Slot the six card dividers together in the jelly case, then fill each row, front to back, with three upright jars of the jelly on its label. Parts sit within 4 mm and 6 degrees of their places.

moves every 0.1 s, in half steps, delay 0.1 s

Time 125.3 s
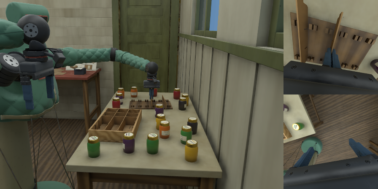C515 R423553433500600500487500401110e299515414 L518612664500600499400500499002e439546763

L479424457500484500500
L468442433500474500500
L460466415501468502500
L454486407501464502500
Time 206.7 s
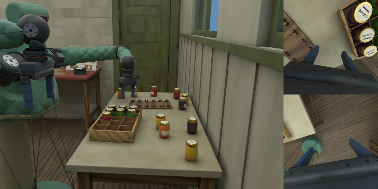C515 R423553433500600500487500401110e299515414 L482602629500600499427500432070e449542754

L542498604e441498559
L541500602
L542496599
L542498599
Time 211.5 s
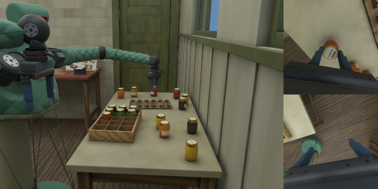C515 R423553433500600500487500401110e299516414 L526612730500600500427500432046e411546783

hold
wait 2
L498484501
L497464499
L497434493
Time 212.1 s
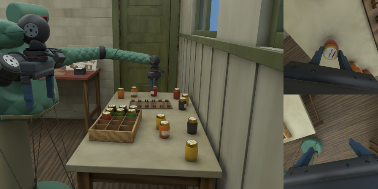C515 R423553433500600500487500401110e299516414 L526609730500600499427500432046e411545783

L493410485e508478494
L488402468e514472492
Re513510494 L482412449
L473442424
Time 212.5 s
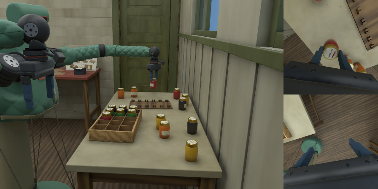C515 R423553433500600500487500401110e299516414 L524591723500600499427500432046e411540782

L467468405
L464492400
L465494397
L463496396
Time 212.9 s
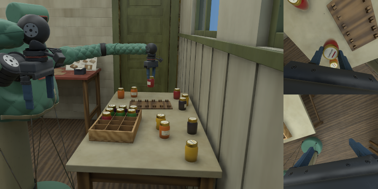C515 R423553433500600500487500401110e299516414 L516587702500600500427500431046e417539779

L463496396
L463496396
L462496394e553496466
L463498396e556490460
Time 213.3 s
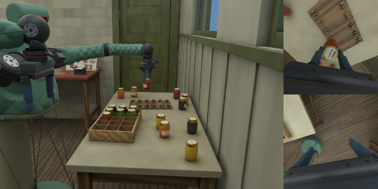C515 R423553433500600500487500401110e299515414 L509587679500600500427500431046e425538774

L462498394e559492456
L463496396e560496453
L463496396e562492448
L463496398
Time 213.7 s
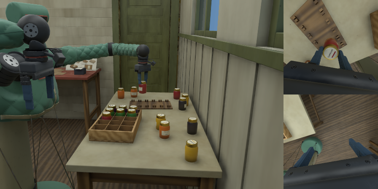C515 R423553433500600500487500401110e299515414 L501587655500600500427500431046e437536765

L463496398
L463496398
L463496398e565490430
L463496396
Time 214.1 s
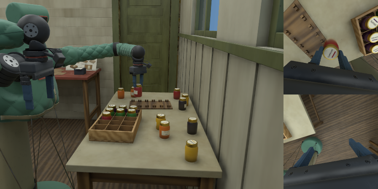C515 R423553433500600500487500401110e299516414 L493587632500600500427500432046e451535751

L463496398
L463496398
L463496396e561490407
L461496397
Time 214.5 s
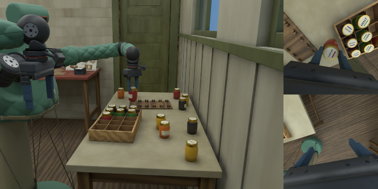C515 R423553433500600500487500401110e299516414 L485587609500600500427500431046e464533733

L462496399
L463496398
L463496396
L464496400e542496392
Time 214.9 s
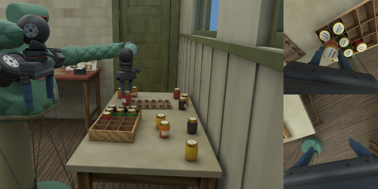C515 R423553433500600500487500401110e299516414 L478587586500600500427500431046e475532712

L462496401e536490390
L467496412
L472496427
L481494452
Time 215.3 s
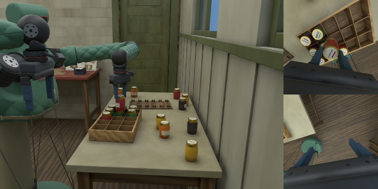C515 R423553433500600500487500401110e299516414 L471587566500600500427500431046e481530692

L489494474
L493496490
hold
hold
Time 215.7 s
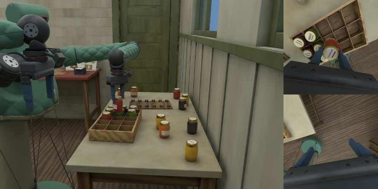C515 R423553433500600500487500401110e299516414 L469587562500600499427500431046e482530688

hold
L498496501
hold
L497506503
L498522505
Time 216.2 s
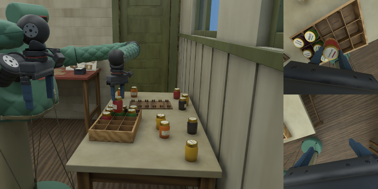C515 R423553433500600500487500401110e299516414 L469587562500600499427500432046e482530688

L498540505
L500554504
L499558503
L499556503
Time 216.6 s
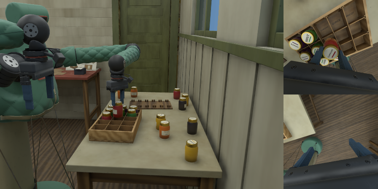C515 R423553433500600500487500401110e299516414 L469598562500600499427500431046e482537688

L497548503
L497538503
L496528502
L498516501500500500516
